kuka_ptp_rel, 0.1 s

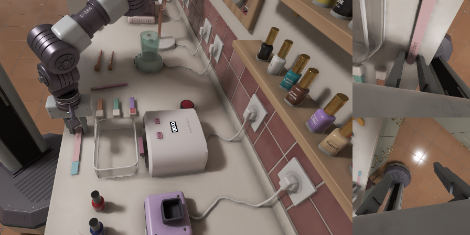R joints -44 138 34 84 -72 34 120, 521 -420 277, 0 0 -100, 0 -100 0, 104. L joints 85 16 -115 117 -68 -16 -35, 374 77 1, 0 0 -100, -70 -71 0, 29. Torso joints 709. Camera 822 -144 570, -31 60 -73, 82 56 11

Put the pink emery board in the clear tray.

L: PTP_REL {A1 0.05, A2 -0.13, A3 0.03, A4 -0.16, A5 -0.07, A6 0.22, A7 0.02}
L: GRIP(14.0)
